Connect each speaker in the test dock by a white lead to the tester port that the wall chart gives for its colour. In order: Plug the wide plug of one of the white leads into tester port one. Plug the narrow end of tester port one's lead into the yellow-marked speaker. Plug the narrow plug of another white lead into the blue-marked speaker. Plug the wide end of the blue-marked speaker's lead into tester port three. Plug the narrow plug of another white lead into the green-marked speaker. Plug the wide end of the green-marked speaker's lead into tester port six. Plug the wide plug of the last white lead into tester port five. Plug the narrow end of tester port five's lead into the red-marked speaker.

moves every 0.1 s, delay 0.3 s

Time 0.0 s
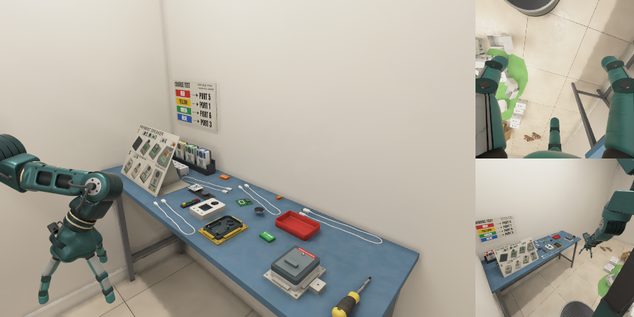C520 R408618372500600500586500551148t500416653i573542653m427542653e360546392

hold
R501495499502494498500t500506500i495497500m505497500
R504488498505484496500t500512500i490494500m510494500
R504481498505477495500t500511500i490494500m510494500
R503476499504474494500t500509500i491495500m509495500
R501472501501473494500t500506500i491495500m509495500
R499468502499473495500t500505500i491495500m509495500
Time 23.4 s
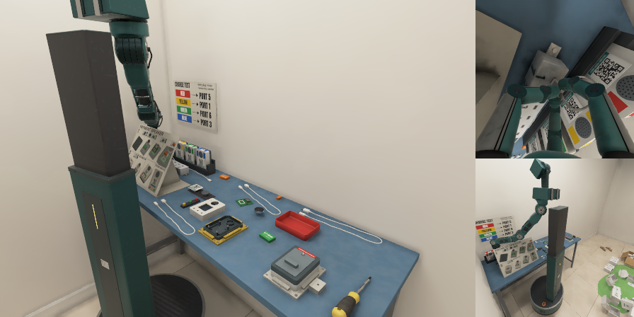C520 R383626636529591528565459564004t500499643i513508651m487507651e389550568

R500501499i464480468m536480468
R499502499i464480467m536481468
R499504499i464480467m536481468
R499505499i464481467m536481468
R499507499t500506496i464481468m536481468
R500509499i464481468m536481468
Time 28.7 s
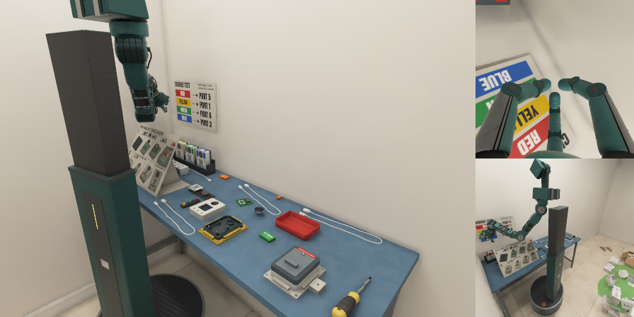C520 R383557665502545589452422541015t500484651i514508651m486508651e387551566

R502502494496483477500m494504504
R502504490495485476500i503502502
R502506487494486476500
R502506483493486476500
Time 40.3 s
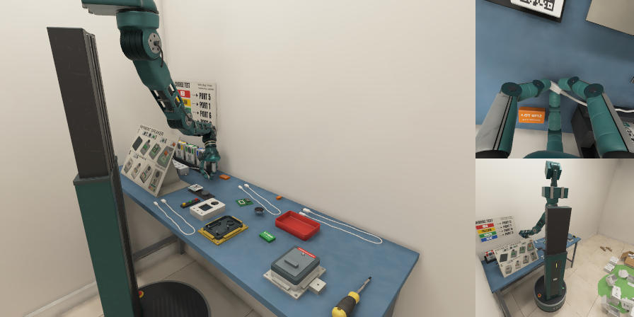C520 R460636572490599498454497589013t500484651i513508653m488507652e435552533

R500468491522499499500
R498460490523499498500
R495452490523499496500
R492446490523499495500
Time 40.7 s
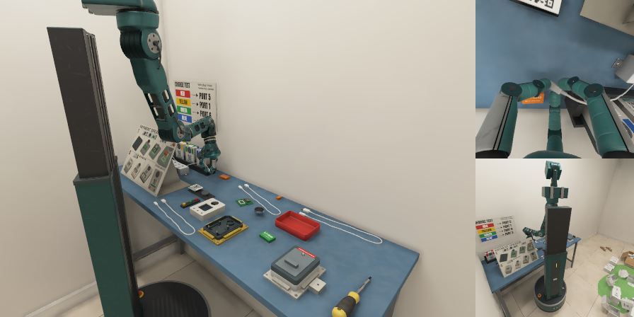C520 R461625571490597524453475585013t500484651i513508653m488507652e430562516

R490443492522500494500
R489442496521501495500
R489443502520503496500
R490446512519505498500
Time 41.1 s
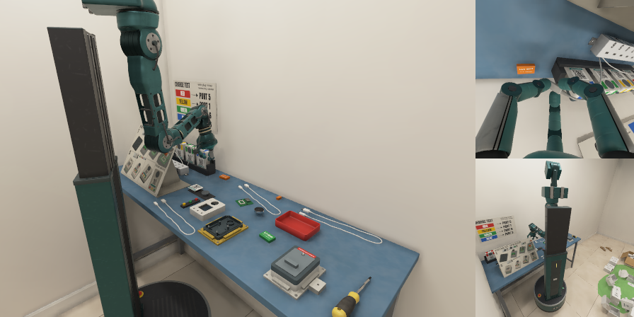C520 R458604568496584554450451572013t500484651i513508653m488507652e422566497

R491451523518507500500
R493460537516509503500
R493470547514510506500
R492480554510511508500
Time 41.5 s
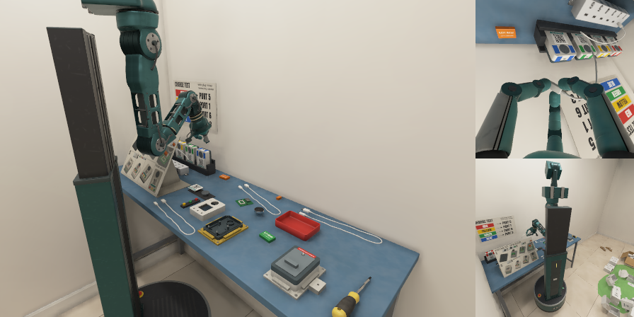C520 R454580571504566575451436559013t500484651i513508653m488507652e417567489

R491487557507511509500
R489492558505511509500
R485494558503511508500
R480495557502512508500
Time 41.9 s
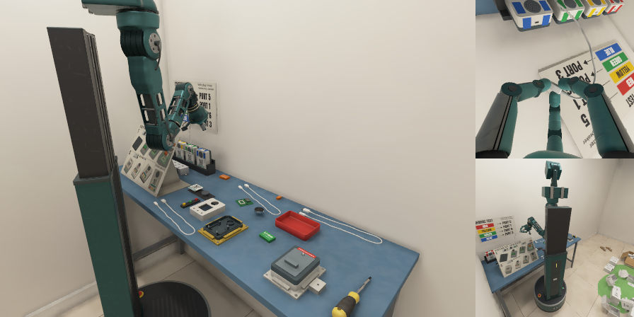C520 R451568592512552585466422553013t500484651i513508653m488507652e422566501

R477495555501512508500
R472494552499512508500
R467493550499513507500
R462493546498513506500
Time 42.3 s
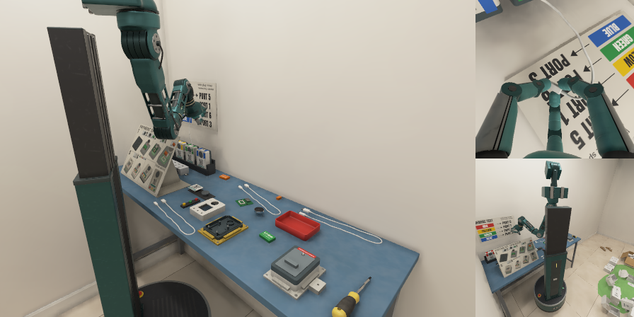C520 R444565616521550584485417554013t500484651i513508653m488507652e423560521

R457493542498514506500
R453493536498515506500
R450495530497516507500
R450500522496518508500
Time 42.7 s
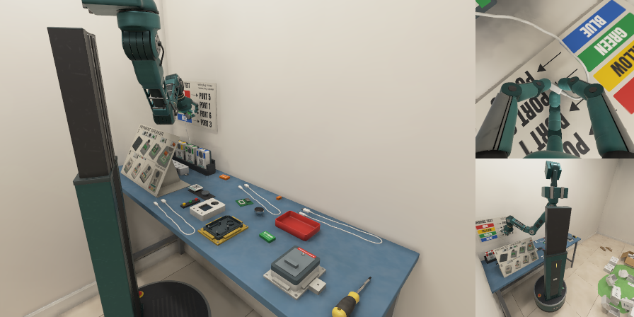C520 R430563637531555578504418556013t500484651i513508653m488507652e416549542

R456507513495520509500
R473519503493520511500
R493528496493518512500
R509530493494513512500
